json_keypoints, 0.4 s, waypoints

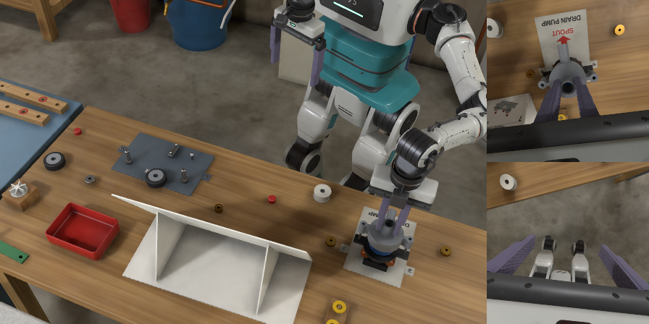R 373 7 1093, 0 0 -100, 0 -100 0, 128. L 550 453 995, 0 0 -100, -37 93 0, 27. Base. Camera 1294 717 2002, -48 -47 -74, -70 71 1
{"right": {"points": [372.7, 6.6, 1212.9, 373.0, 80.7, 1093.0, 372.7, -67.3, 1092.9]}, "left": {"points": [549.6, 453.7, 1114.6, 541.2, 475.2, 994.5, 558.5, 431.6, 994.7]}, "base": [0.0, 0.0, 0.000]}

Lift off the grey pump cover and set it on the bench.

{"left": {"points": [529.7, 502.9, 1141.2, 522.9, 520.0, 1021.1, 536.7, 485.3, 1021.2]}, "base": [-0.1, -0.1, 0.000]}
